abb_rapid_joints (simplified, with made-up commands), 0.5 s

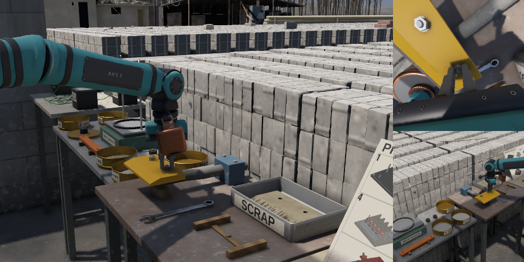R joints -24 7 97 0 76 132, 667 268 110, 0 0 -100, 95 -31 1, 16. Camera 252 -833 511, 40 88 -25, 91 -42 -1
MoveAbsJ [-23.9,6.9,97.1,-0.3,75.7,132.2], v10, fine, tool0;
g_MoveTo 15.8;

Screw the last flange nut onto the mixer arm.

MoveAbsJ [-23.8,7.1,96.9,0.1,76.1,157.5], v10, fine, tool0;
g_MoveTo 27.8;
